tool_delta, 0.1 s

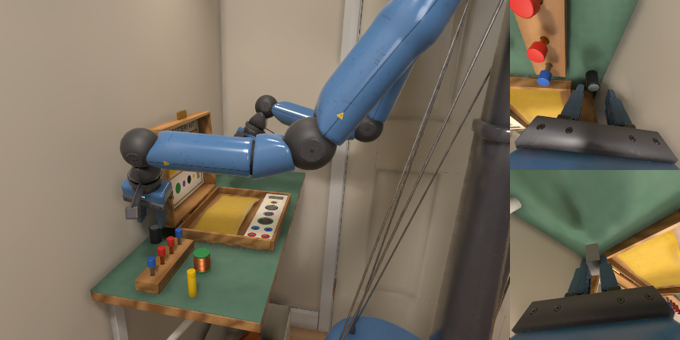R -68 336 1066, -48 88 -6, 58 27 -77, 21. L -244 357 708, -12 89 44, -97 -20 15, 41. Base. Camera 430, 0 31 95, 100 -1 0

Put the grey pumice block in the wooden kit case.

R504532485509504515479 L500500500 B500500500
